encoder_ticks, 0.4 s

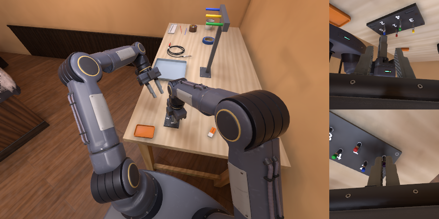R joints -53 58 -14 77 -3 60 87, 421 146 38, 0 0 -100, -65 -76 0, 5. L joints 32 40 24 68 2 96 -121, 479 269 127, -30 -64 -71, 91 -42 0, 36. Torso joints 420. Camera 41 33 627, 56 26 -79, 41 -91 0
1445,2705,1891,2927,2015,2732,3033,5,2407,2498,2326,2824,2072,3141,671,36,420

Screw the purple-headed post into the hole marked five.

1374,2727,1771,2928,2135,2731,3454,0,2400,2520,2328,2692,2070,3255,673,36,419
